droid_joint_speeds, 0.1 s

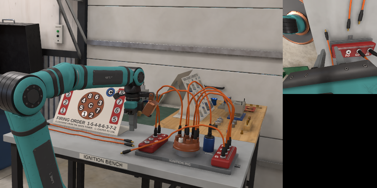R joints 8 -22 116 -3 85 71, 430 -62 129, 1 -6 -100, 98 20 0, 30. Base. Camera -795 -722 539, 87 45 -18, 46 -88 5

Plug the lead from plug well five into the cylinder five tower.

[-0.12, -0.02, 0.06, 0.03, -0.06, 0.33, 0.73, 0.000, 0.000, 0.00]
